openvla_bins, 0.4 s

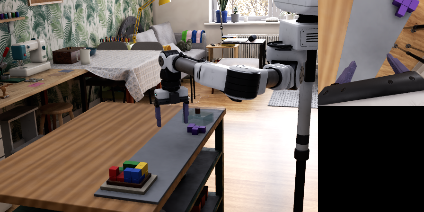R 48 56 1580, 5 96 27, 96 -12 25, 89. Base. Camera 1466, -4 -96 -27

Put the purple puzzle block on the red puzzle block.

166 108 192 131 183 142 207 128 128 128
